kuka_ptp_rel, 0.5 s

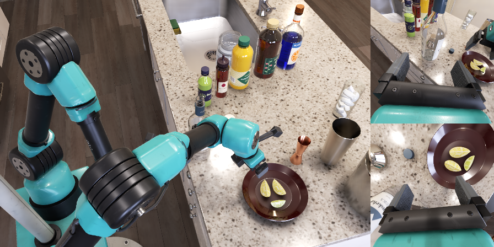R joints -20 31 103 -33 38 -152, 660 -112 141, 32 9 -94, 23 -97 -2, 94. L joints -49 32 143 -98 85 -22, 449 -3 173, 84 48 -25, 50 -87 0, 94. Camera 302 -551 989, 21 60 -77, 93 -37 -4

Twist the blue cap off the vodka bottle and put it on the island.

R: PTP_REL {A1 4.04, A2 -10.32, A3 13.84, A4 -13.21, A5 -13.21, A6 8.98}
L: PTP_REL {A1 -4.64, A2 -6.04, A3 -3.07, A4 10.15, A5 -7.00, A6 -10.05}
